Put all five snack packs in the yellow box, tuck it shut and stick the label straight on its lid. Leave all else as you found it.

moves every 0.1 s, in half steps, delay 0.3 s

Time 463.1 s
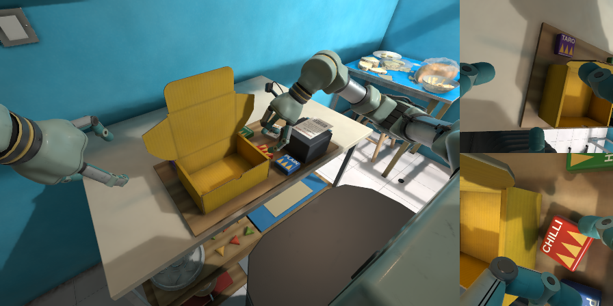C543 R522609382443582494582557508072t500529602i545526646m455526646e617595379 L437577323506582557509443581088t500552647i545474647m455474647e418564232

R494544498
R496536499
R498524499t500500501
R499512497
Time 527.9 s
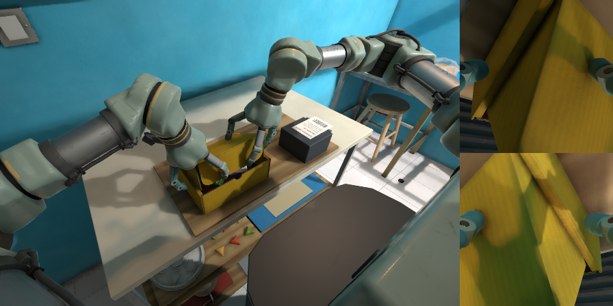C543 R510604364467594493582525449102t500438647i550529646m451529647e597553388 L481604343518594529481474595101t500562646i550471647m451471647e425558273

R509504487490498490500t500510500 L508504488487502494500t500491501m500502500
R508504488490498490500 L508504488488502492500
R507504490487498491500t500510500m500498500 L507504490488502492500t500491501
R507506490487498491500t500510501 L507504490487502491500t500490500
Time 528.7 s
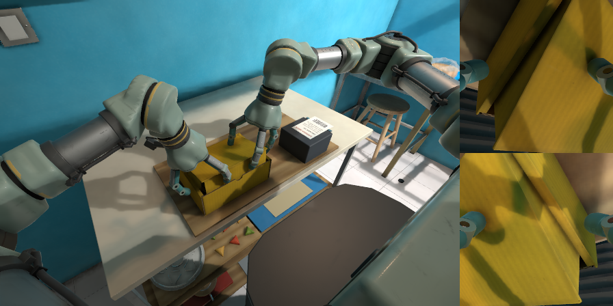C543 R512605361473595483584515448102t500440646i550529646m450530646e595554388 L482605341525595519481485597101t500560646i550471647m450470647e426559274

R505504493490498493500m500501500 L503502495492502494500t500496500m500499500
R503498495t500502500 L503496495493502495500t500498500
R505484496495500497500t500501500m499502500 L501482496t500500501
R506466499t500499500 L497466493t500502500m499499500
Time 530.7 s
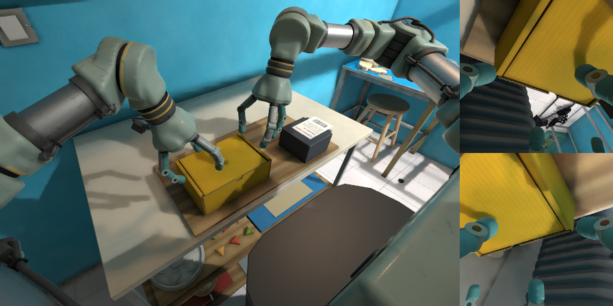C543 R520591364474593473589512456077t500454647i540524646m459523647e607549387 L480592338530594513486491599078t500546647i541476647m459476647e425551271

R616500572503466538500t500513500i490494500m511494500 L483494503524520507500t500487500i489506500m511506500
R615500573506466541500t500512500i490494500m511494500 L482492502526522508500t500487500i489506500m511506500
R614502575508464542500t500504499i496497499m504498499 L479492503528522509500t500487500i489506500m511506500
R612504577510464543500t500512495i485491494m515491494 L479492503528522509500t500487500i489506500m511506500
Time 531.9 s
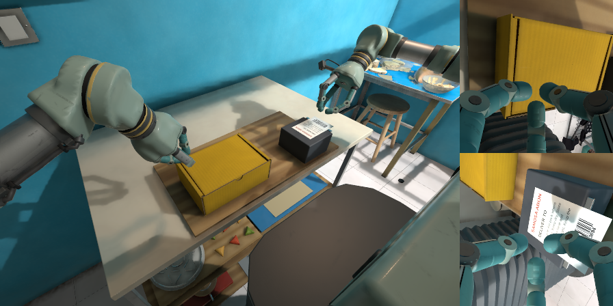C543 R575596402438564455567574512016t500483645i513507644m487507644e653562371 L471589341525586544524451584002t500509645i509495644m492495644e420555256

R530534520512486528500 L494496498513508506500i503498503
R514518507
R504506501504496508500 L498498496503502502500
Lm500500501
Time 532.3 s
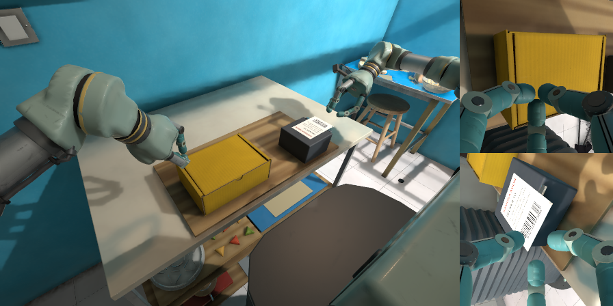C543 R587604410430552451546585525028t500478647i519510646m481511646e650566372 L470588342525583550533444576008t500512646i510494645m490494646e419556253

hold
hold
hold
hold
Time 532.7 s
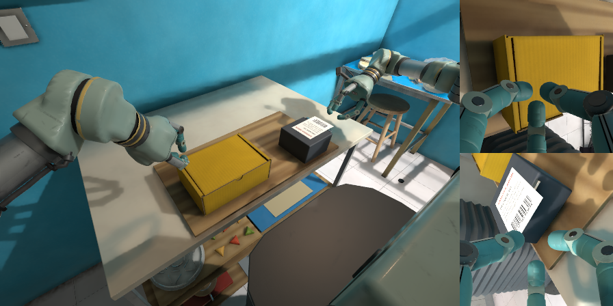C543 R588606411429550451541587528028t500478647i519511646m481511646e649567373 L469589342524582552535443574009t500513646i511494647m489494647e419556252

R498496496
R496496495
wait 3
R493500493
R486506488
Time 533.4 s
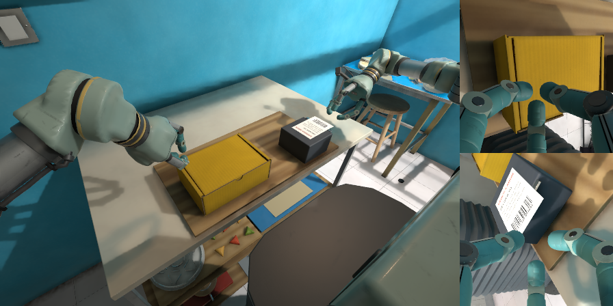C543 R588606411429550451541587528028t500478647i519511646m481511646e649567373 L469588342524582552535443574009t500513646i511494647m489494647e419556253

R476512481e500500500
R471516478
R468514476
R469512474 L499496497
R471508475
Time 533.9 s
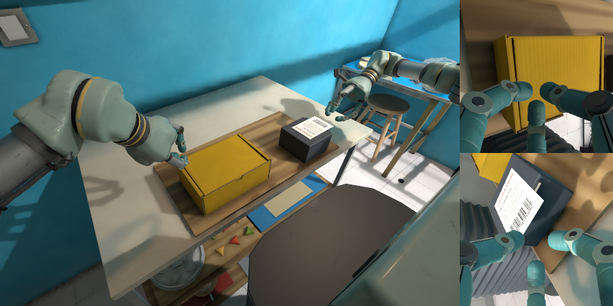C543 R585608409429550451541587529028t500478647i519511646m481511646e650567372 L469589342524582552535443574009t500513646i511494647m489494647e419557253

R472504476
R473500479
R476498481
R481496485
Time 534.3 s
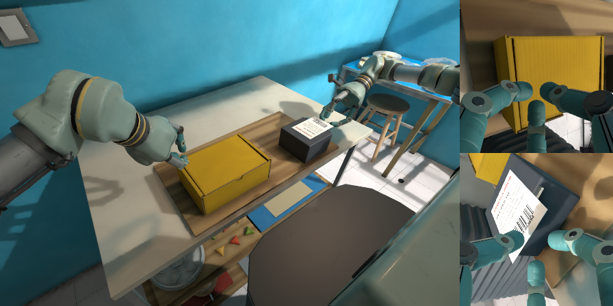C543 R580610406429550451541587528028t500478647i519511646m481511646e651567371 L469588342524582552535443574009t500513646i511494647m489494647e419556253

R486498488
hold
R496498495
hold
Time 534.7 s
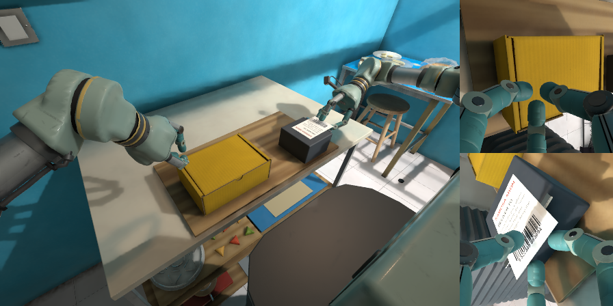C543 R576611403429550451541587528028t500478647i519511646m481511646e652568371 L469588342524582552535443574009t500513646i511494647m489494647e419556253

hold
Rt500506500i497498501m504498501
R501496498
R499494497t500506500i496498500m505497500
R499492497t500506500i495497500m506497500
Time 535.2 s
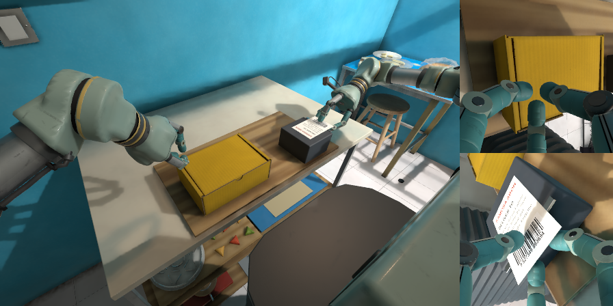C543 R575611403429550451541587528026t500479647i519510646m482511647e652568371 L469588342524582552535443574009t500513646i511494647m489494647e419556253

R498490496t500506500i495497500m506497500
R499488497t500506500i495497500m505497500
R499488497t500506499i495497499m506496499
R499490497t500501499i494497499m506496499
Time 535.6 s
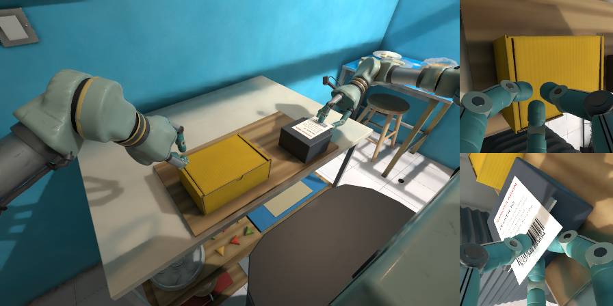C543 R575610403429550451541587528012t500488647i513507647m488507647e652567371 L469588342524582552535443574009t500513646i511494647m489494647e419556253

R499492497m506496499
R499492497i495497500
R498492496m503499499
R498490496t500505498i496497497m507497496
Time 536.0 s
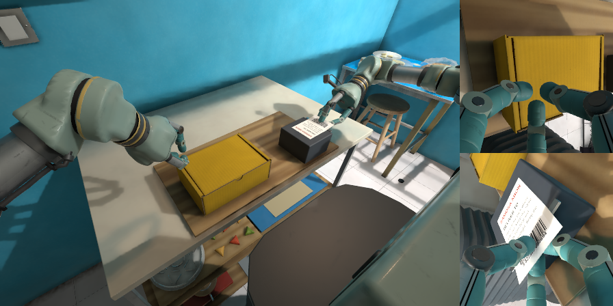C543 R576609403429550451541587528004t500490647i509505647m492505648e652567371 L469588342524582552535443574009t500513646i511494647m489494647e419556253

R496488495t500506498i495497496m508496495
R495484494t500506498i495497496
R493474493
R488466489
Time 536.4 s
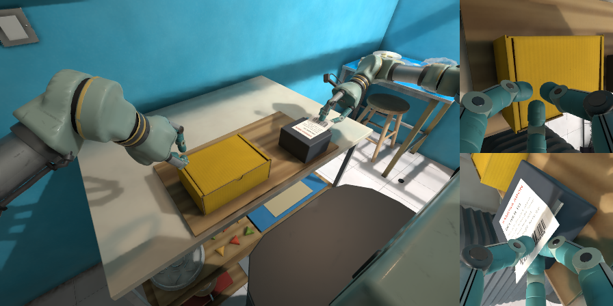C543 R575608402429550451541587528001t500490647i506504647m493503647e652567371 L469588342524582552535443574009t500513646i511494647m489494647e419556253

R485454487m507496496
R480446484
R473440479
R466436475
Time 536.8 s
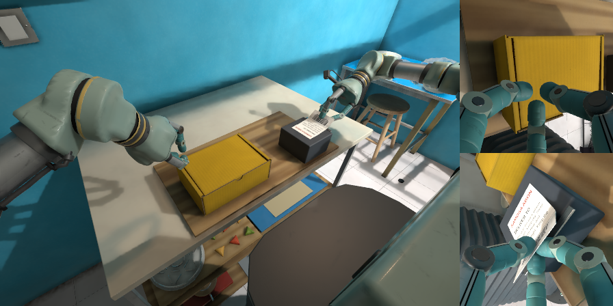C543 R574603401429550451541587529000t500490647i506504646m494504647e653565370 L469588342524582552535443574009t500513646i511494647m489494647e419556253

R454440468
R438448460
R417460451
R403472444
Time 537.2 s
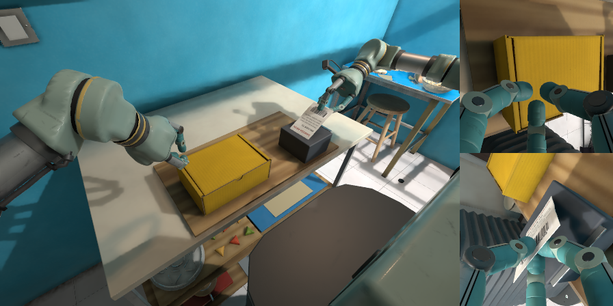C543 R568593398429550451541586529000t500491647i506504646m494503647e653563370 L469588342524582552535443574009t500513646i511494647m489494647e419556253

R395482441e460502526
R395490441e454504529
R397492442e447500532
R397494442
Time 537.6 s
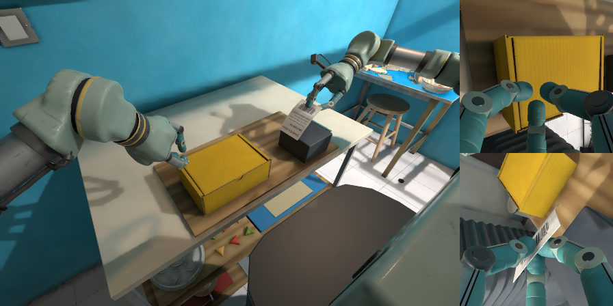C543 R553588389429550451541586529000t500491647i506504646m494503647e649563373 L469588342524582552535443574009t500513646i511494647m489494647e419556253

R398492443
R398492443
R398488443
R398488443
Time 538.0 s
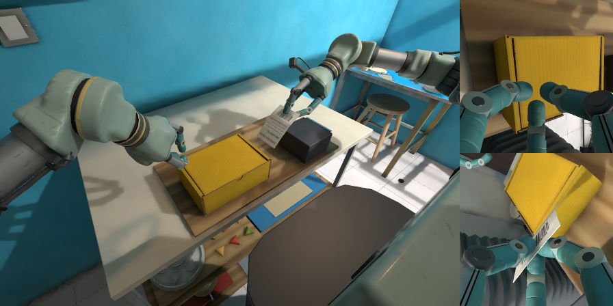C543 R535587380429550450541586529000t500491647i506504646m494503647e640563378 L469588342524582552535443574009t500513646i511494647m489494647e419557253

R400488444
R403490446
R411492449
R418494454e426494517
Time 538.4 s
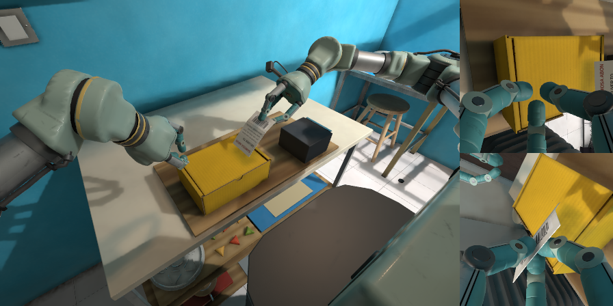C543 R517586370429550451541586529000t500491647i506504646m494503647e627564384 L469588342524582552535443574009t500513646i511494647m489494647e419557253

R434498462
R450498471
R471500483500502500500
hold
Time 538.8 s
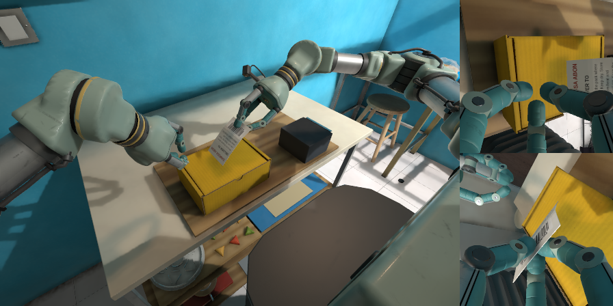C543 R502585362429550450541587529000t500491647i506504646m494503647e614563387 L469588342524582552535443574009t500513646i511494647m489494647e419557253

hold
R504496498
hold
hold
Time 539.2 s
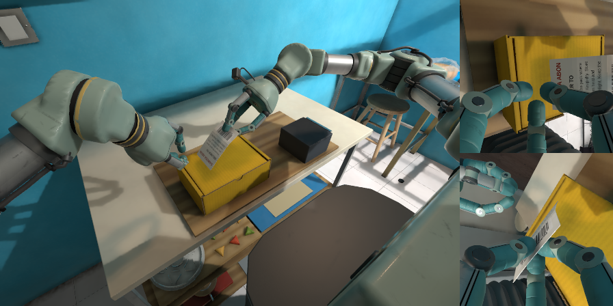C543 R498585360429550451541586528000t500491647i506504646m494503647e610563387 L469588341524582552535443574009t500513646i511494647m489494647e419557253

R501502498502500501500 L504502501
R499508497505498503500 L509506504
R499516497507498505500 L516512508
R499520497508496506500 L521514512
R501526498507496505500 L525518512
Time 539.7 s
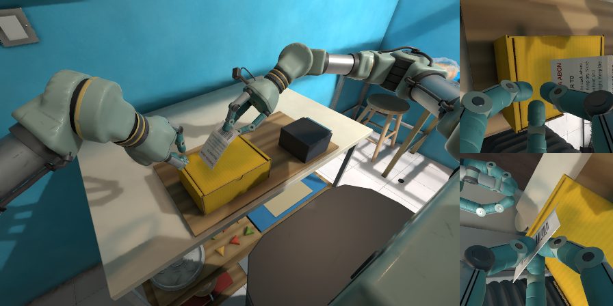C543 R498585360429550451541587529000t500491647i506504646m494503647e610563387 L469589342524582552535443574009t500513646i511494647m489494647e419557253

R506528499507496505500 L529520515
R509532501 L529522515
R514532505 L530522516500502500500
R516534508502500501500 L529522515
